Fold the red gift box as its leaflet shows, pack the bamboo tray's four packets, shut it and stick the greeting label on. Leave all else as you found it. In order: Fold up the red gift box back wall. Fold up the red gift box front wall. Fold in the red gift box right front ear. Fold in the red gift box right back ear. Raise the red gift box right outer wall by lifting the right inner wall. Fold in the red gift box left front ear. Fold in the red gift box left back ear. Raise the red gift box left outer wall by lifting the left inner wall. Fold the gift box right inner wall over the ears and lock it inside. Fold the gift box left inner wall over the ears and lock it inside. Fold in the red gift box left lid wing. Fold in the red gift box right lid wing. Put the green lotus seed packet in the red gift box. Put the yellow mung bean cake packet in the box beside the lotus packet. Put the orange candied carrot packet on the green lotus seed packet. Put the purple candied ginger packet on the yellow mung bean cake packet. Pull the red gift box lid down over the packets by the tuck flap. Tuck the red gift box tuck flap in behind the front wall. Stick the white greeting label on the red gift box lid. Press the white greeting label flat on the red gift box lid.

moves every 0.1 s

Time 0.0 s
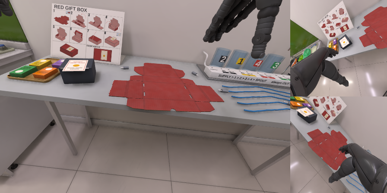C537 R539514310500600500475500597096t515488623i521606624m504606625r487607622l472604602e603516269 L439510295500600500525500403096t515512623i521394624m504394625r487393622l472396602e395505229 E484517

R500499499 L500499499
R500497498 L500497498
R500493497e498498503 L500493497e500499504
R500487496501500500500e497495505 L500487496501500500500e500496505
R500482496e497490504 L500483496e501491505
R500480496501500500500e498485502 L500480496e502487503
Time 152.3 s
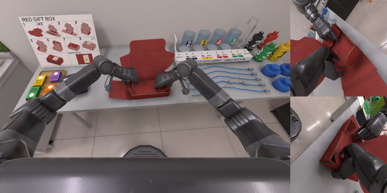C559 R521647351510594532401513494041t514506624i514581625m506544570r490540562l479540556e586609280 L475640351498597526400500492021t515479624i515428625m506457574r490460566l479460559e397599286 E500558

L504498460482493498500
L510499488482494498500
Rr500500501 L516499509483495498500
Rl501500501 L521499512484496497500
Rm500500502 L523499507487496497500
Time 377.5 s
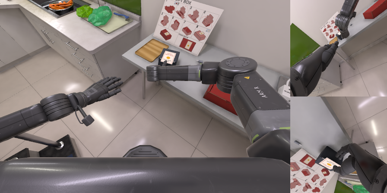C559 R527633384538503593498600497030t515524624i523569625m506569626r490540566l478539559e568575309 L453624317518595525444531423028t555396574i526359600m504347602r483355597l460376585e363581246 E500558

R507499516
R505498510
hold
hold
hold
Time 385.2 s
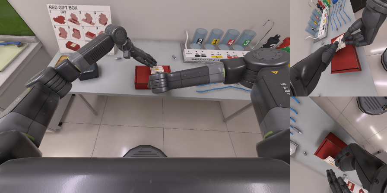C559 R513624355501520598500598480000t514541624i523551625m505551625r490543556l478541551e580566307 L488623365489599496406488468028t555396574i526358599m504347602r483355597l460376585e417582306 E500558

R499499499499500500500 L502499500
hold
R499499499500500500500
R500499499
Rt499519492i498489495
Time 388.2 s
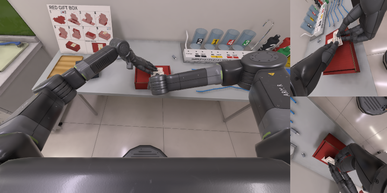C559 R512627355501521598500598479000t514539624i524551625m505552626r490543556l478541551e580568307 L488637365490599497406490467033t555396574i528352592m504344598r483355597l460376585e417589303 E500558

R500495500t500498500i500502500m499502500 L497506498i501497492m500504505
R500494500t500498500i500503500m499502500 L497504498i501498494r500501501
R500493499t500492500i502511501m500509500r500498502l500499501 L498504498i499501500m500506508
R500494497i502513500m501512499r500499503l500499503 Li498503506m500507508r500501502
R500495496t501494500i501514500m502512499r500498507l501498507 Li498504508m500508509
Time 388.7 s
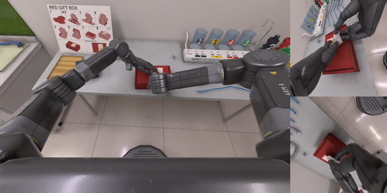C559 R512625355501521598500598479012t514533624i525559625m505560626r490541557l478541552e580567307 L487637365491600498406491467034t555396574i528351588m504343597r483355597l460376585e417589303 E500558

R501496494i499510500m502508499 Lm500510511
R501497492i498506500m501500500l500500503 Li499504506m500509510
R501498489i497502500r500500502l500500502 L498503498498500503500r499501501
R500499485i498497500m500494499r500500502l500500502 Lm499509511r499500500
R500499482i500495500m500493498 Li500501500m498509511
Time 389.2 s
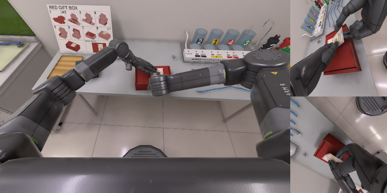C559 R513624351501520598500598480024t515530624i523569625m507569627r490541564l478539558e581567307 L487637365491600498406491467031t555396574i527356597m507344599r482356598l460376585e416589303 E500558

R499498478i501494500m500492497r500500502 L498503498i500499498m496510511
R499496473m499492497r500500502 L499502499i500500499m495511511
R504494468501500500500i500495500m499491496 L500500500
R518491466506499500500i500496500 L500499501i500501501m491510510
R533490471511500500500i500499500m500499499 L501498501m493508509
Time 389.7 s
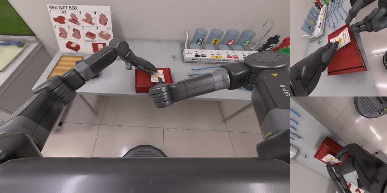C559 R515622340501518598500598482016t515530624i524562625m506560624r490540566l478539559e584568306 L488636365492600498406491468029t555396574i527356596m509348603r482355598l460376585e417589303 E500558

R542490478513500500500i500501500m500503502 L501498501m492508508
R544490485511500500500m500504502 L501497501m492507506
R545489494 L500497501m491506505
R546489501e546480469 L500495500m494504504e502492505
R547489507e546477463 L499492499m497503503
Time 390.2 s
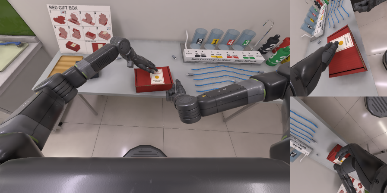C559 R536617334501504600500600496018t515530624i524563625m506563625r490540566l478539559e603564293 L489634365490599497406489468026t555396574i527357596m501353608r482355598l460376585e418587305 E500558

R541491508e539481464 L498489496
R525494505e523490476 L499489488m501497497
Re507496492 L499493480m504493493
L498501476m505492493
L498508479m504495495
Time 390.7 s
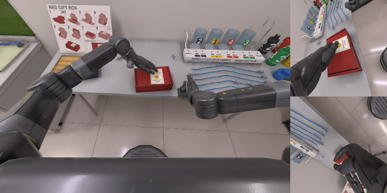C559 R547614336501504600500600496018t515530624i524563625m506563625r490540566l478539559e613559284 L488631359488599496406488467028t555396574i527357596m502348604r482355598l460376585e413586303 E500558

L498512487
L498513494m501498498
L495513497m500498498
L494510498
L495508498m500501500
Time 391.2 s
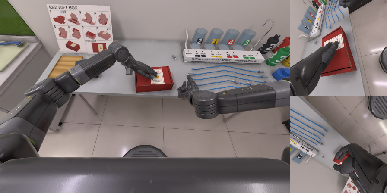C559 R547614336501504600500600496018t515530624i524563625m506563625r490540566l478539559e613559284 L487636356490599497406489467031t555396574i527357596m505344599r482355598l460376585e410590301 E500558

L499503499m500503503
L502498500r500499499
L504494500
L504491500m499504504r501500500
L503490500m499504504
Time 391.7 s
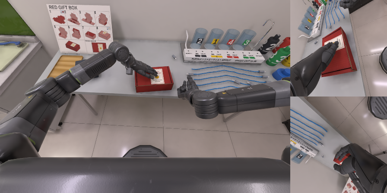C559 R547614336501504600500600496018t515530624i524563625m506563625r490540566l478539559e613559284 L488635356489599496406489467029t555396574i527357596m504346601r482354597l460376585e411589301 E500558

L501487500
L500486497m500499500r500501500
L499488489
L499494481
L498502477
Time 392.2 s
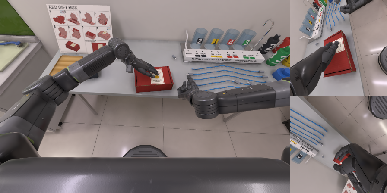C559 R547614336501504600500600496018t515530624i524563625m506563625r490540566l478539559e613559284 L488630353488599496406488467029t555396574i527357596m504347602r483356597l460376585e410588301 E500558

L499508478
L498513487
L497514494
L495513498
L494510497
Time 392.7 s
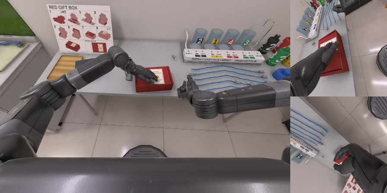C559 R547614336501504600500600496018t515530624i524563625m506563625r490540566l478539559e613559284 L487636347489599496406488467030t555396574i527357596m504346601r483356597l460376585e407591298 E500558

Lm500500499
L498502498
L502497500m500503504r500501502
L504493501r500501502
L504490501m501504505r500500501
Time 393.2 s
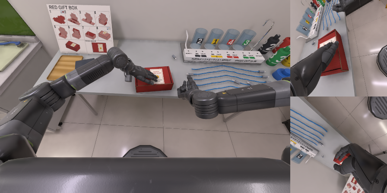C559 R547614336501504600500600496018t515530624i524563625m506563625r490540566l478539559e613559284 L487636347489599496406489467031t555396574i527357596m504344599r483356598l460376585e407591298 E500558

L503489500m501505505
L501487499m500502503r500499499
L496483498m499500500
L483476495501498498500m500499499
L468474492503495495500m500500499e464491484
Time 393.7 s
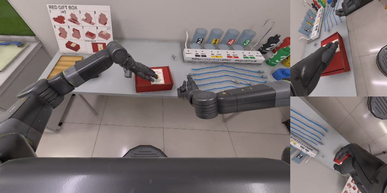C559 R547614336501504600500600496018t515530624i524563625m506563625r490540566l478539559e613559284 L486629347489599496407489466028t555396574i527357596m504349605r483355597l460376585e405589299 E500558

L452481489504492491500m500501500e448494468
L441490487505490489500m500497496
L436497486505489489500
L435499486506489489500
L435498487506489489500
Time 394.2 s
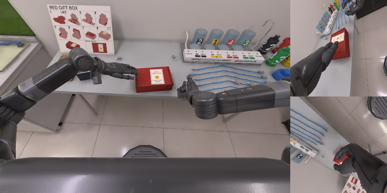C559 R547615336501504600500600496018t515530624i524563625m506563625r490540566l478539559e614559284 L460625342506600505413508451028t555396574i527357596m504350606r483355597l460376585e379586278 E500558

L445498489505490491500
L467498493
L489499497501498498500
hold
hold
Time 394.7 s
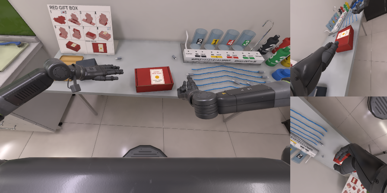C559 R547615336501504600500600496018t515530624i524563625m506563625r490540566l478539559e614559284 L446624340514598511419518444028t555396574i527357596m504350606r483355597l460376585e368582264 E500558

L501500500m500501500
Lm500497496
Lm500496495
L501500499
L501500499
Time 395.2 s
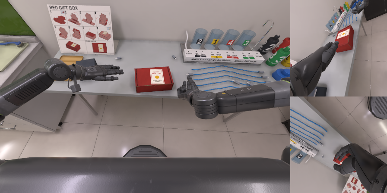C559 R547615336501504600500600496018t515530624i524563625m506563625r490540566l478539559e614559284 L446624340514598510419518445028t555396574i527357596m504350606r483355597l460376585e368582264 E500558

hold
hold
Rt500498500i500502500m500502500 L523497497497503504500m500501500
Rt500493500i500507500m500507500 L546496496494505509500m500497496
Rt500487500i500512500m500513500 L562494495493507512500
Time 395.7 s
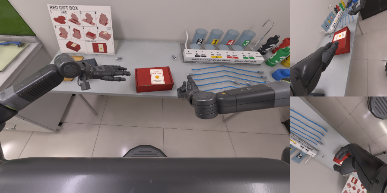C559 R547615336501504600500600496026t515527624i524567625m506567625r490540566l478539559e614559284 L457624338507600505415509448027t555396574i527357596m504351608r483355597l460376585e373585271 E500558

Rt500484500i500516500m500516500 L562496497493507512500
Rt500482500i500518500m500518500 L561500500494507510500
Rt500485500i500515500m500514500 L559505505495507509500e552505548
Ri500509500 L556510509496506507500
L553513510497506506500
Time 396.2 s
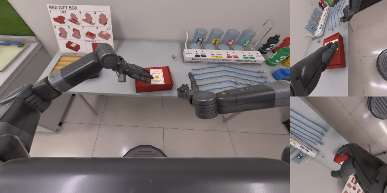C559 R547615336501504600500600496069t515505624i524589626m506588625r490540566l478539559e613559284 L484626340491600495410490457028t555396574i527357596m504350606r483355597l460376585e397589294 E500558

L535518507m500501500
L514521502500502502500m500497496
L499521499
L496518497
L494515497
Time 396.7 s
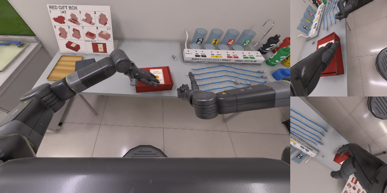C559 R547614336501504600500600496070t515504624i524589626m506589625r490540566l478539559e613559284 L490635341489599495409488460028t555396574i527357596m504349605r483355597l460376585e406592297 E500558

L494511497
L495509497m500498497
hold
L500501500
L502496501m500504503
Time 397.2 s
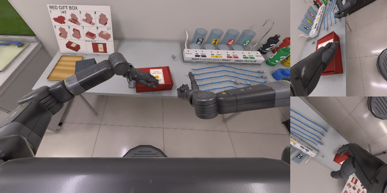C559 R547614336501504600500600496070t515504624i524589626m506589625r490540566l478539559e613559284 L490637341491599496409490460030t555396574i527357596m505346601r483355597l460376585e405594296 E500558

L504493501m500501500
L503491501m499500498
L502489500m499498495
L499485499500499500500
L487477495501498498500m500499498
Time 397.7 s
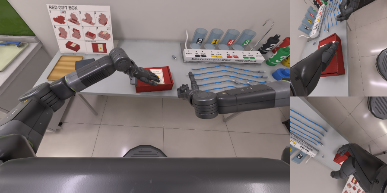C559 R547615336501504600500600496070t515504624i524589626m506589625r490540566l478539559e613559284 L490632341489599495409488459029t555396574i527357596m504347601r483355597l460376585e406592297 E500558

L473472492502496496500
L457478488504493493500m501501502
L445488484506490491500m500500501
L438496482506489490500
L436498482506489490500
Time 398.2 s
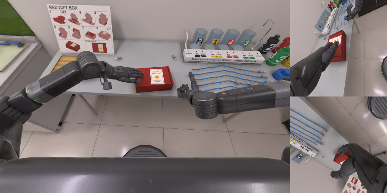C559 R547614336501504600500600496070t515504624i524589626m506589625r490540566l478539559e614559284 L468624335503600503415504447030t555396574i527357596m504346602r483355597l460376585e384589282 E500558

L437499482506489489500e445476435
L442498483506490490500
L462498488504493494500
L484499495
hold
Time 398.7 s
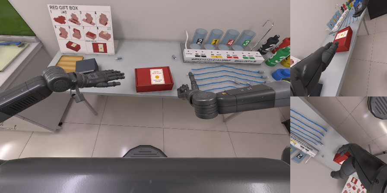C559 R547614336501504600500600496070t515504624i524589626m506589625r490540566l478539559e614559285 L449624330513598511424518438030t555396574i527357596m504346602r483355597l460376585e366579259 E500558

hold
hold
hold
hold
hold
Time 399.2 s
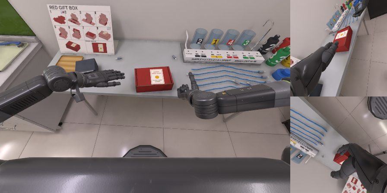C559 R547615336501504600500600496070t515504624i524589626m506589625r490540566l478539559e614559284 L449624330513599511423517438030t555396574i527357596m504346602r483355597l460376585e366579259 E500558

hold
hold
hold
hold
hold
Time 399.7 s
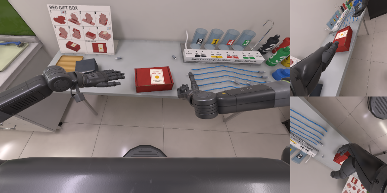C559 R547615336501504600500600496070t515504624i524589626m506589625r490540566l478539559e614559284 L449624330513599511423517438030t555396574i527357596m504346602r483355597l460376585e366579259 E500558

hold
hold
hold
hold
hold
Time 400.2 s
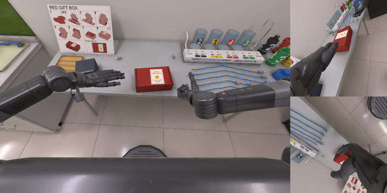C559 R547615336501504600500600496070t515504624i524589626m506589625r490540566l478539559e614559284 L449624330513599511423517438030t555396574i527357596m504346602r483355597l460376585e366579259 E500558

done
